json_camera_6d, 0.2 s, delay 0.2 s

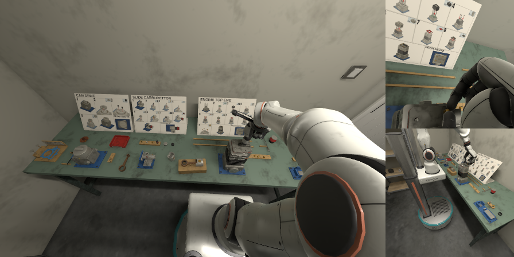R 292 72 726, -13 77 62, 55 -47 69, 0, tips 24 54 154, 26 79 157, 10 64 90, -14 61 80, -31 60 72. Base. Head 3 49. Camera 1634, 0 -65 -76
{"arm": {"position": [0.292, 0.072, 0.726], "rotation": [-0.825, -0.436, 0.360, 0.549, -0.466, 0.694], "gripper": 0.000, "thumb": [0.024, 0.054, 0.154], "index": [0.026, 0.079, 0.157], "middle": [0.010, 0.064, 0.090], "ring": [-0.014, 0.061, 0.080], "little": [-0.031, 0.060, 0.072]}, "base": [0.000, 0.000, 0.000], "head": [0.053, 0.862]}

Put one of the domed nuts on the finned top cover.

{"arm": {"position": [0.290, 0.075, 0.726], "rotation": [-0.477, -0.665, 0.574, 0.860, -0.219, 0.461], "gripper": 0.000, "thumb": [0.026, 0.063, 0.150], "index": [0.028, 0.068, 0.151], "middle": [0.009, 0.064, 0.090], "ring": [-0.014, 0.061, 0.080], "little": [-0.031, 0.060, 0.072]}, "base": [0.000, 0.000, 0.000], "head": [0.053, 0.862]}
